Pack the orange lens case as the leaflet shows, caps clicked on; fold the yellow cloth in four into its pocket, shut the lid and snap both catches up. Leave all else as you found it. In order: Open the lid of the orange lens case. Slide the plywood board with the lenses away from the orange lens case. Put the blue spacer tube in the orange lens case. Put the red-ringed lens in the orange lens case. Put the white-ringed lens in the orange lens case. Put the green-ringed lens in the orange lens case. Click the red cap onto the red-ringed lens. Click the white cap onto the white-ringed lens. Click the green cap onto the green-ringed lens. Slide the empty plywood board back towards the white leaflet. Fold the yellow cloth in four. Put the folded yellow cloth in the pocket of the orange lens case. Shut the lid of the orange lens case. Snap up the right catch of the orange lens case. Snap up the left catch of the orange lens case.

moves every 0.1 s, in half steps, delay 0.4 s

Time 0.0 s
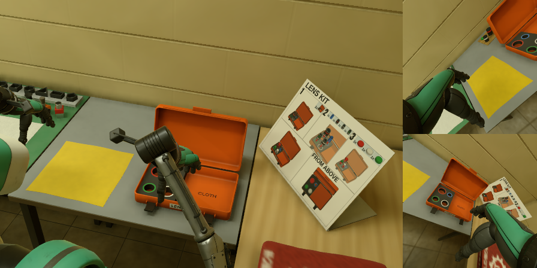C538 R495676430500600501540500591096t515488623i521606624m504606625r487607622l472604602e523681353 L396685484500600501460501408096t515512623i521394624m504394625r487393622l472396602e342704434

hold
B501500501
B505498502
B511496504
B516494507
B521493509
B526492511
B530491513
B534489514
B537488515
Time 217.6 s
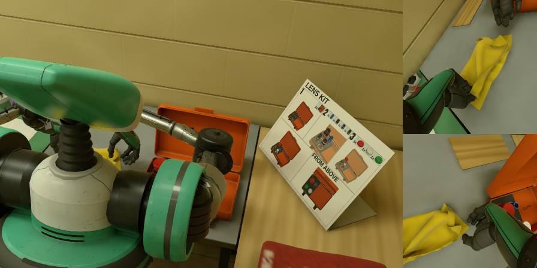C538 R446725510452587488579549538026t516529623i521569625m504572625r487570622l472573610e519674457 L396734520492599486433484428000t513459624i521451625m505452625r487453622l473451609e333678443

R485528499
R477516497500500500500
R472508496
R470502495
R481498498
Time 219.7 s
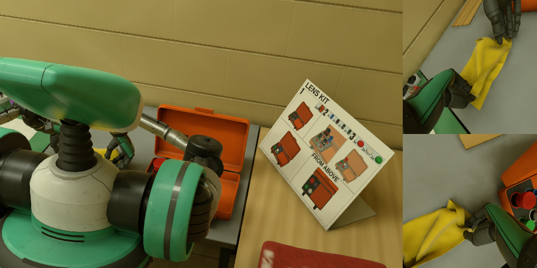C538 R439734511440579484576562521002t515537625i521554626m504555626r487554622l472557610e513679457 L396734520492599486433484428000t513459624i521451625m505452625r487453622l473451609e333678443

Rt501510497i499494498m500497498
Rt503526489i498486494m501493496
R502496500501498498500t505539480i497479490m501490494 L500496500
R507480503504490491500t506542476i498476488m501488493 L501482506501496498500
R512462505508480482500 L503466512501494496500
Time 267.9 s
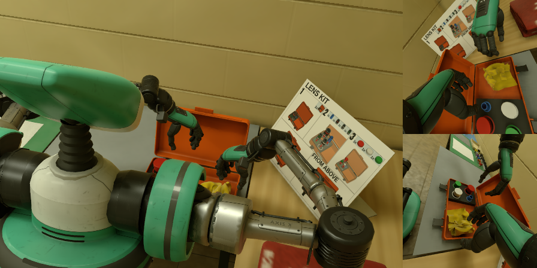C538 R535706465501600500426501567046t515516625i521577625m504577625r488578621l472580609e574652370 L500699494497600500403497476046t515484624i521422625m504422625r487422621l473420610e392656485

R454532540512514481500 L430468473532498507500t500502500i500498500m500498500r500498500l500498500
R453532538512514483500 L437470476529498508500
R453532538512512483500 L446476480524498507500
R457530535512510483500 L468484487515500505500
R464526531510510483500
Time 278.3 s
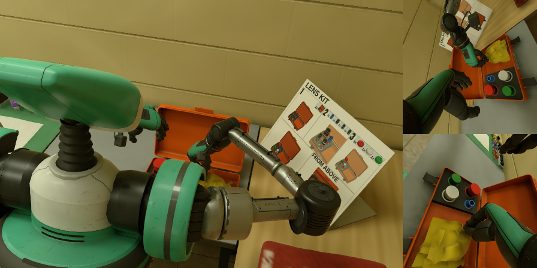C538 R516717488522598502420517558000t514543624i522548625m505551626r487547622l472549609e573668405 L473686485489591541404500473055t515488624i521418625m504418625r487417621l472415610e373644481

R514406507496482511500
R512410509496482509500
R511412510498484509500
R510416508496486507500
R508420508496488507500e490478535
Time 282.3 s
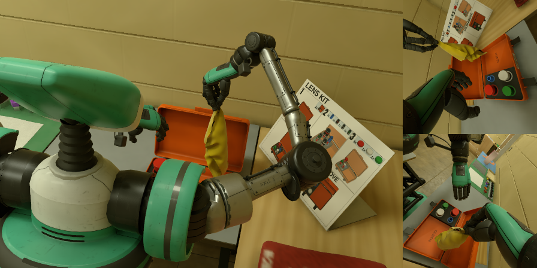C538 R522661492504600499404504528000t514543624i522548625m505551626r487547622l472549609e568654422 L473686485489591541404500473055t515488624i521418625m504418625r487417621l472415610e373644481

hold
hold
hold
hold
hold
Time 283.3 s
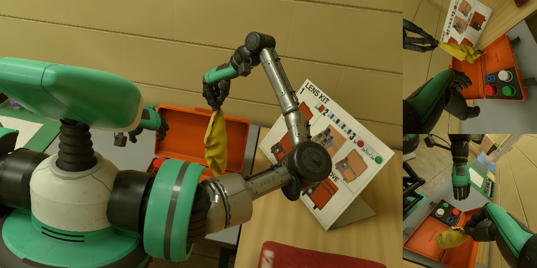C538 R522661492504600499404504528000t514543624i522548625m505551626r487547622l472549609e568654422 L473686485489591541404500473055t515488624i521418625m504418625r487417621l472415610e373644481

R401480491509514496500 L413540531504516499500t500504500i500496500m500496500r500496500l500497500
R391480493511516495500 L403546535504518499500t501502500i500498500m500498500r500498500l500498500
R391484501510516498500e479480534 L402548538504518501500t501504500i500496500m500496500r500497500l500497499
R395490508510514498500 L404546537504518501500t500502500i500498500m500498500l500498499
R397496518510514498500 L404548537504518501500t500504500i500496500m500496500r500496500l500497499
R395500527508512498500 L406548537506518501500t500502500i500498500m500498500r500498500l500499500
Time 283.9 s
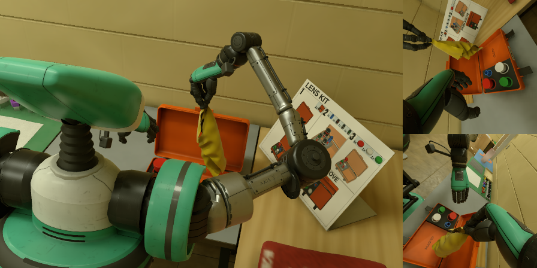C538 R510659491505600502406504534000t514543624i522548625m505551626r487547622l472549609e567653424 L463691489492590543402501480060t514490624i521416625m504416625r487415621l472412610e359648475

R395504533507510496500 L416554528508522500500t500504500i500496500m500496500r500496500l500497499
R397506535507510496500e439474555 L432558518510524500500i500498500m500498500r500498500
R400506538508512498500 L456556504514528497500t500505500i500496500m500496500r500496500l500496499
R403506543510512498500 L476550493519530495500t500502500i500498500m500498500r500498500l500497499
R417512557511512495500 L490550486521532495500t500504500i500496500m500495500r500495500l500495498
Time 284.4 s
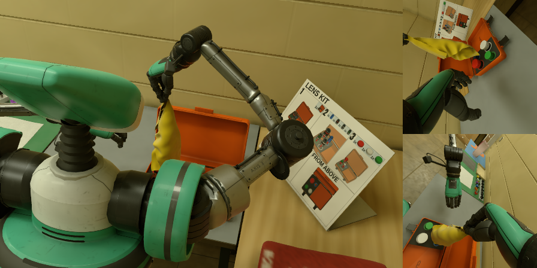C538 R479657495509599509412504547000t514544624i522548625m505551626r487547622l472549609e555647440 L436705500500587549400501499069t515495624i521411625m504411625r487411621l472409609e332657448

R435516571513510495500 L498552482521532495500m500497500r500497500l500498499
R460522583513506495500 L500554482521532495500t500503500i500497500m500497500r500497500l500498499
R484524588515502492500i496478488e456498521 L502550481521530495500t500502500
R503524590515502492500e466500514 L502530489514520497500
R513524589515502494500 Ll500499500
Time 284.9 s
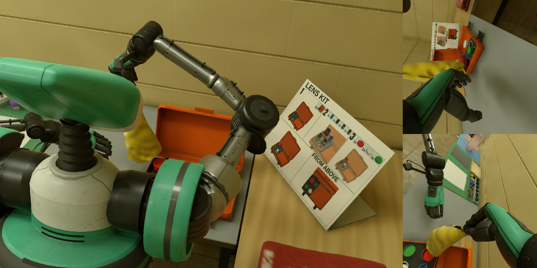C538 R457659505514598514416504555000t514544624i522548625m505551626r487547622l472549609e540642450 L428718500515580559402502522078t515499624i521407625m504407625r487406621l472405607e327659439

R517524590513500495500 L502500500
R517526590513500495500
R517526590513500493500
R517528590513502493500
R519526590513502493500
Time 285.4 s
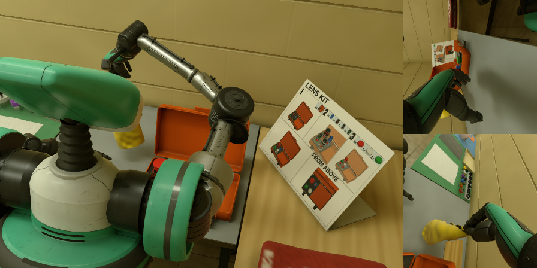C538 R452665530521594525419502558000t514544624i522549625m505551626r487547622l472549609e525643456 L429727497530571564409500541084t515503624i521404625m504404625r487404621l472402606e327660438

R518528586513500495500e447506510
R514538567e455504509
R508548543502496500500e466510504
R501556514495492505500e490514502
R496558491492492508500e515518501
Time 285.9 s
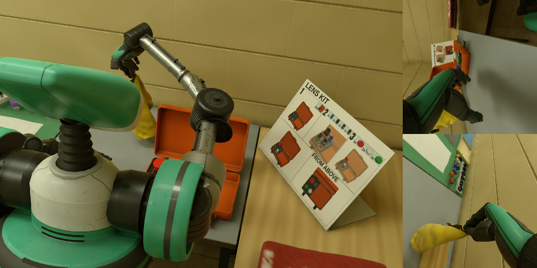C538 R456671553526590534419501559000t514544624i522549625m505551626r487547622l472549609e512646460 L429727497529571564409500541084t515503624i521404625m504404625r487404621l472404606e327660438

R492556475488492509500
R490554467486490510500
R485548462484490510500
R484546457484492510500
R478542452482494510500
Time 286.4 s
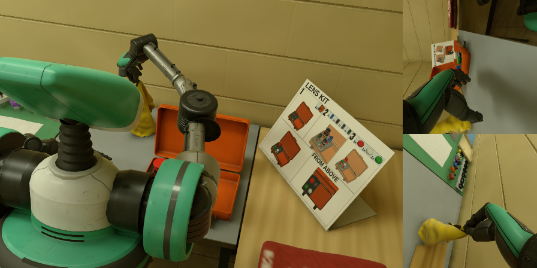C538 R456685559522592533416500555000t514544624i522549625m505551626r487547622l472549609e510650461 L429727497529571564409500541084t515503624i521404625m504404625r487404621l472404606e327661438

R479538447482494510500
R477532446482492510500
R476528444482492510500e519516495
R476522444481494508500e518510496
R476514444485496508500e519508495
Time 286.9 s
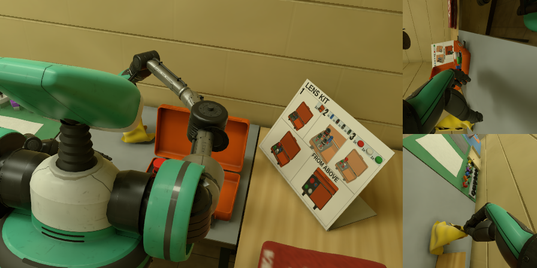C538 R451697548511597521412500548000t513544624i522549625m505551626r487547622l472549609e516657460 L429727497529571564409500541084t515503624i521404625m504404625r487404621l472404606e327661438

R476510444487496505500
R477502446489496505500
R477500446489496505500
R479496445489496505500
R479494447489496505500
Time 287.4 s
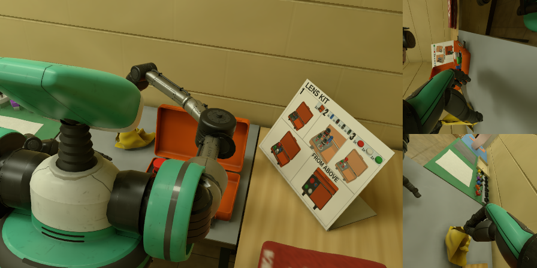C538 R444704533503600507410500543000t513544624i522549625m505552627r487547622l472549609e522660459 L429727497529571564409500541084t515503624i521404625m504404625r487404621l472404606e327660438

R480496451489496505500
R487498470
R495498489
hold
hold
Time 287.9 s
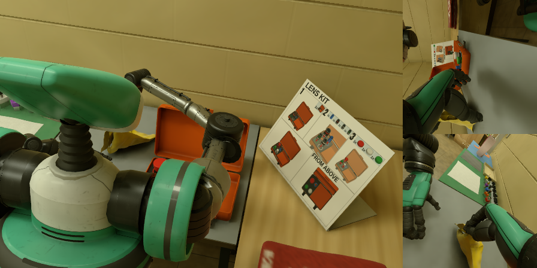C538 R439703518499600498408500540000t513546623i521547624m505553627r487547622l472549609e526662457 L429727497529571564409500541084t515503624i521404625m504404625r487404621l472404606e327660438

hold
hold
hold
hold
hold
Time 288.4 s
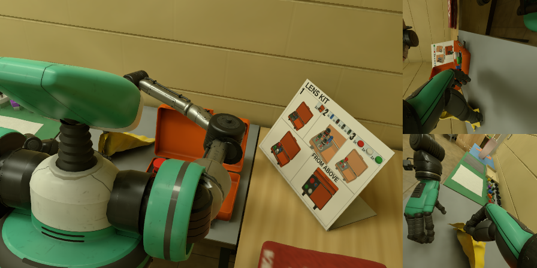C538 R438703516498600496408500540000t513546623i521547624m505553627r487547622l472549609e526662457 L429727497529571564409500541084t515503624i521404625m504404625r487404621l472404606e327660438

hold
hold
R501500498 Lt500499500r500501500l500501500
R511500493499496502500 L512500497500498500500t500496501i500501500m500501500
R524502488499494502500e523500493 L525502492502494500500t500489501i499505501m500503500r500502500
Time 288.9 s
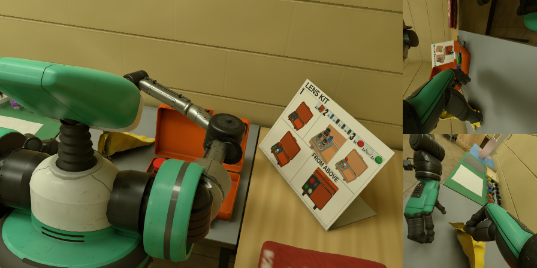C538 R438703516498600496408500539000t513546623i521547624m505553627r487547622l472549609e526662457 L429727497529571564409500541084t515503624i521404625m504404625r487404621l472404606e327660438

R533502484498492500500 L533502490502494500500t500497500i500501500m500501500
R533500484498492500500 L533502490500494500500t500489501i500506501m500503500r500502500l499498499
R531500484496490501500 L533500492500494500500t500503499i500499499m500501500
R531502484496490501500 L533500492502494500500t500498500i499500500
R531502484496492501500 L531502493502494500500t500493500i500503500m500503500r500501500
R529502485498494500500 L529502493502494500500t500504500i500501500m500501500e514512523
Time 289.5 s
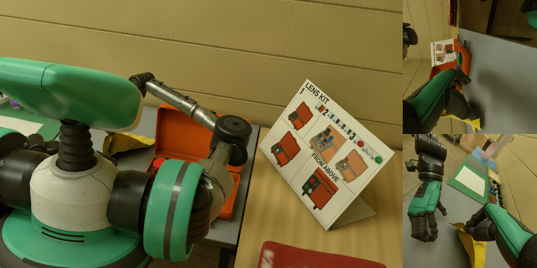C538 R443704513498600494406500535000t513546623i521547624m505553627r487547622l472549609e531663455 L435728496527570566407500538074t515496625i521407626m504406625r487406621l473408608e329662443

R519500492498496500500 L519500495t500506499i500500499
Lm500499500
Li500499500
R498500499
hold
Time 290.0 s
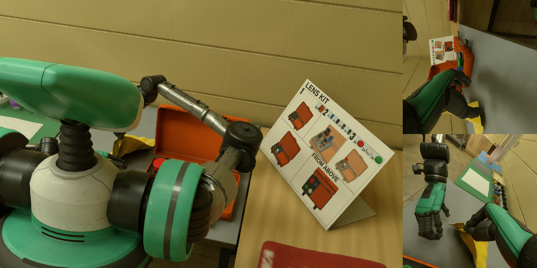C538 R450704510497600492404500529000t513546623i521547624m505553627r487547622l472549609e536664453 L442728494524569568406500533069t515493625i521410626m504409625r487407621l473409609e332665448

hold
hold
hold
hold
hold
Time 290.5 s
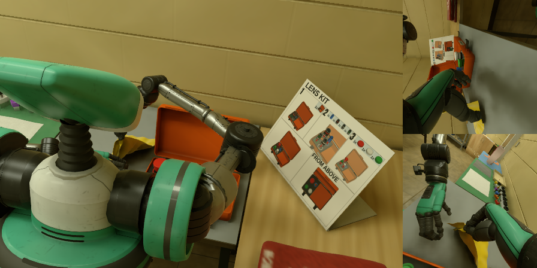C538 R451704509497600492404500528000t513546623i521547624m505553627r487547622l472549609e537665452 L442728494524569568406500533076t515499624i521408626m504408625r487407621l473409609e332665449

B497500499
B486500497
B471501494
B462502492
B464502492
B476501495
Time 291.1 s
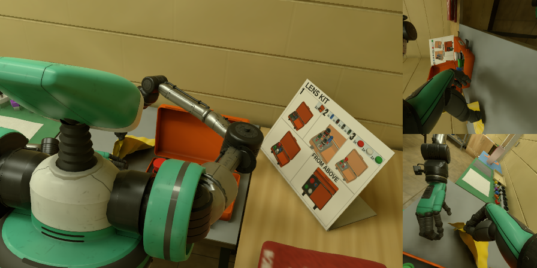C538 R451704509497600491404500529000t513546623i521547624m505553627r487547622l472549609e537665452 L442729494524570568406500533076t515499624i521408626m504408625r487407621l473409609e332665448

L502504508
hold
hold
hold
R497492490502498499500
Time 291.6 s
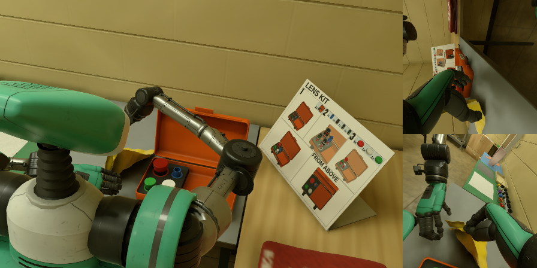C538 R449703492497600493405500531000t513546623i521547624m505553627r487547622l472549609e534665435 L440727477526569568407500536076t515499624i521408626m504408625r487407621l473409609e330665436

hold
R501502502
hold
hold
hold
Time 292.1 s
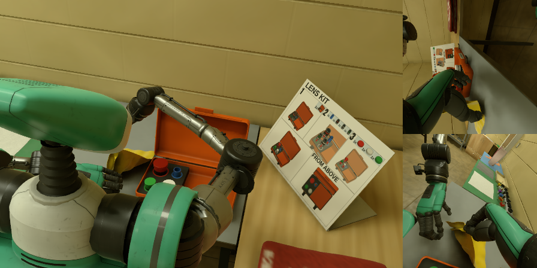C538 R449704493497600492405500530000t513546623i521547624m505553627r487547622l472549609e534665435 L440728478526569567407500536076t515499624i521408626m504408625r487407621l473409609e330665436

hold
hold
hold
L504504507500486500500t500496500i500502500m500503500r500504500l499500500
L507504513502472501500t500494501m500501500r500506500l499502501
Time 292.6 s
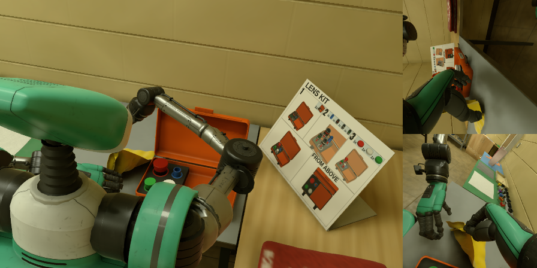C538 R449704494497600492405500530000t513546623i521547624m505553627r487547622l472549609e534665435 L440728479526569567407500536076t515499624i521408626m504408625r487407621l473409609e330665436

L510504516502464499500t501480500i500509500m500505500
L513502519502464499500t500496500i500503500m500504500r500503500l500502500
L514502521502464499500t500499500i500504500m500505500r500503500
L514502521504466499500t500496500i500503500r500504500l500503500
L516502523504468499500t501482498i500510500m500505500
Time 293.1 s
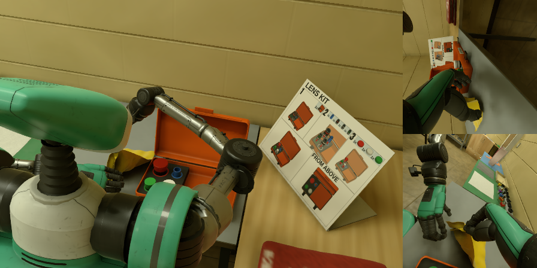C538 R449704494497600492405500530000t513546623i521547624m505553627r487547622l472549609e534665435 L441729481517569570403499524070t515495625i521410626m504410625r487411621l472412609e331668437

L518504522504472501500t500499500i500503500r500503500l500503500
L521502517502482501500t500499500i500503500m500504500r500502500
L521502509502490501500t499508501i500499500m500503500r500503500l500502500
L520500505t500504500
L519500501t500503500i500501500r500502500l500501500
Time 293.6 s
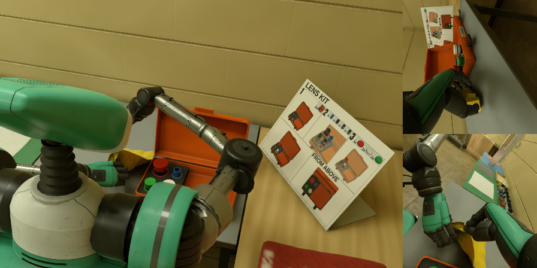C538 R449704494497600492405500530000t513546623i521547624m505553627r487547622l472549609e534665435 L444730488493567573400500491044t516478624i521421626m504417625r487417621l472416610e341679445

L519498501
L517498502
L511498501
hold
hold
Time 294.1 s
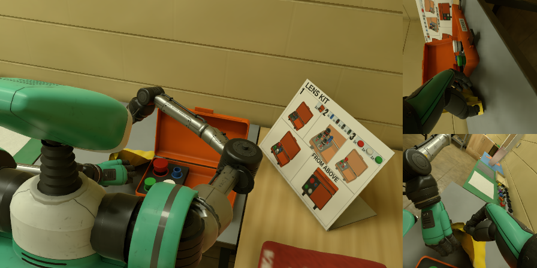C538 R449704494497600492405500530000t513546623i521547624m505553627r487547622l472549609e534665435 L449730489490567574401500486050t515486625i521421626m504420625r487420621l472418610e347683449

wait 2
L499500496i500501500m500501500l500499500
L494498485t500495500i500505500m500505500r500505500l500503500e493494498
L488496470502500499500i500505500m500505500l500506500e488494493
L484494463t500495500i500506500m500505500r500505500l500509500
L484496461504500501500t500496500i500506500m500505500r500505500l500503500
L482494463t500496500m500505500r500505500l500503500
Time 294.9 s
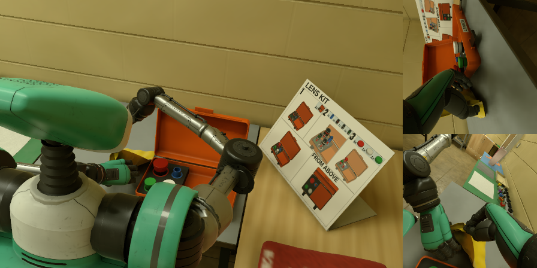C538 R449704494497600492405500530000t513546623i521547624m505553627r487547622l472549609e534665435 L451730489490567574401500486050t515486625i521421626m504420625r487420621l472418610e348684449

L485496465502500501500t500495500m500504500r500504500l500503500
L490496478t500491498i500506499m500502499r500507500l500508500
L496500491t500498500i500500499m500501500r500501500l500501500
Li500499500l500499500
hold
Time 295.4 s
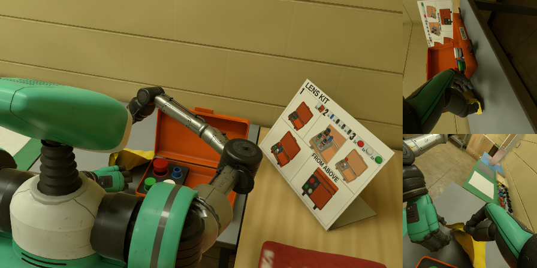C538 R449704494497600492405500530000t513546623i521547624m505553627r487547622l472549609e534665435 L447729481490565576401500487035t515479625i521430626m504428625r487428621l472425610e344683446

Lt500501500
L500498500
hold
hold
hold
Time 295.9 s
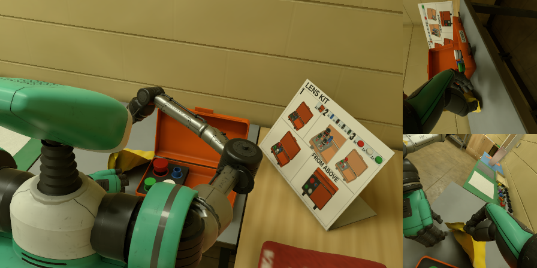C538 R449704494497600492405500530000t513546623i521547624m505553627r487547622l472549609e534665435 L445729478490564576401500487030t515475625i521431625m504431625r487430621l472428610e343683445

hold
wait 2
L501502512t500499500i500501500r500501500l500502500
L504502524t500494499i500504499m500502499r500502500
L504502532t500498500i500502500m500502500
L504502532t500494498i500504499m500502499l500501500
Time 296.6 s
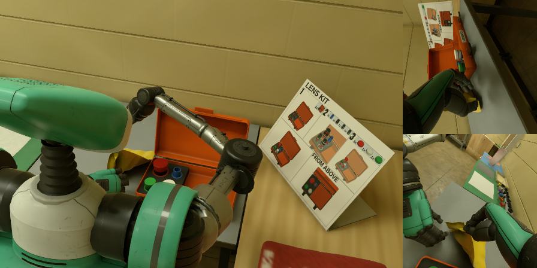C538 R449704494497600492405500530000t513546623i521547624m505553627r487547622l472549609e534665435 L445729478490564576401500487030t515476624i521431626m504431625r487430621l472428610e343683445

L503502528t500501500i500500501m500501500r500501500
L504502524t500497500i500502500l500501500
L503502520t500502501i500499500
L503502518t500496499i500503499m500501500r500506500l500506500
L505502517t500502500i500499500r500501500l500501500
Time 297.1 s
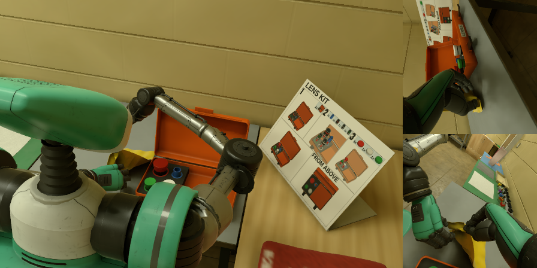C538 R449704494497600492405500530000t513546623i521547624m505553627r487547622l472549609e534665435 L446729484489565576401500486022t515471623i521434625m504433625r487432621l472430610e344683446

L505500517r500499500
L501500512t500503501
hold
hold
hold
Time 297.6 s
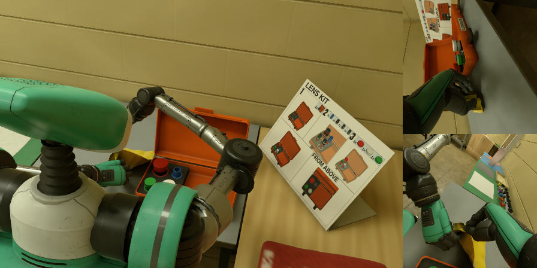C538 R449704494497600492405500530000t513546623i521547624m505553627r487547622l472549609e534665435 L447730490490564576401500487022t515471624i521434625m504434625r487434621l472432610e345682448

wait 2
L489500497500504500500t500506500i500494500m500494500r500495500l500494500
L476498494500508500500t500503500i500497500m500497500r500497500l500497500
L467498492500510500500t500508500i500493500m500492500r500493500l501492499
L469498494500508500500t500511500i500489500m500489500r500489500l501489499
L481500497500506500500t500516500i500485500m500485500r500486500l500484500
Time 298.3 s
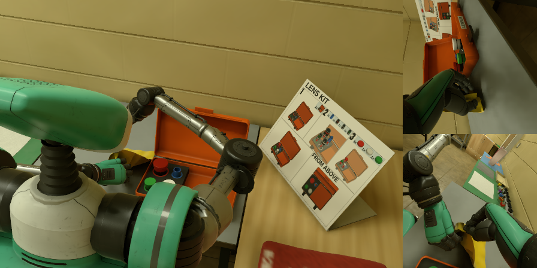C538 R449704494497600492405500530000t513546623i521547624m505553627r487547622l472549609e534665435 L447730491490564576401500488026t515473624i521433625m504433625r487432622l472430610e344682447

Lt500516500i500484500m500484500r500485500l500485499
L500500500500500500500r500489500
L500500500
Lm500499500
hold
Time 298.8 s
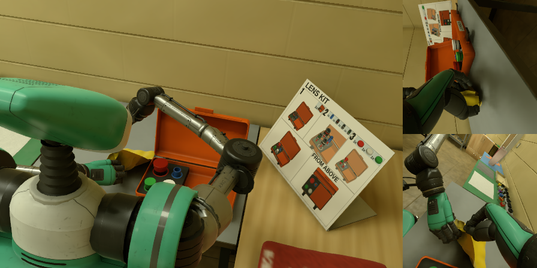C538 R449704494497600492405500530000t513546623i521547624m505553627r487547622l472549609e534665435 L441730489495564576400500494061t515491625i521415625m504415625r487415622l472411609e338677442

hold
hold
hold
hold
hold
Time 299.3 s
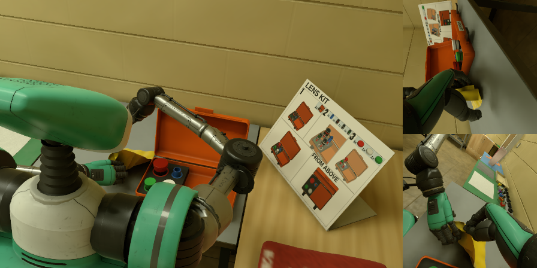C538 R449704494497600492405500530000t513546623i521547624m505553627r487547622l472549609e534665435 L441730489495564576400500494072t515497624i521410625m504410625r487409622l473408608e338678442

hold
hold
hold
hold
hold
